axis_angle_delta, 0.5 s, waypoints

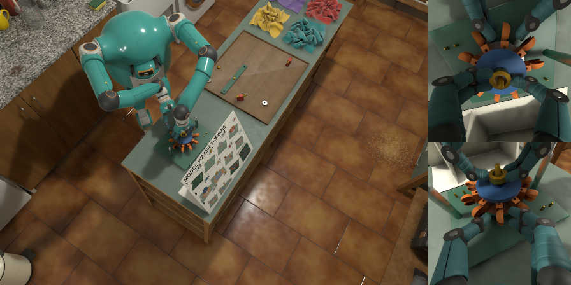R 486 26 56, 82 7 -57, 8 -100 0, 30, tips 0 -24 146, 12 23 147, -12 23 147. L 560 31 79, -1 -2 -100, -15 99 -1, 25, tips 0 25 129, 12 -18 130, -12 -18 130. Base. Camera 1248 -170 1520, -37 20 -91, 44 90 2

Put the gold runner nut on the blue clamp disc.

right rotation: 0.63 0.63 0.45 0.1; gripper: 1.2; thumb: 0.0 0.9 0.0; index: 0.0 -1.1 0.0; middle: 0.0 -0.9 0.0
left position: 0.0 0.0 0.0; rotation: 0.03 -0.03 -1.00 2.4; gripper: 1.0; thumb: 0.0 -0.8 -0.2; index: 0.0 0.8 -0.4; middle: 0.0 0.7 -0.2
base: 0.0 0.0 0.0
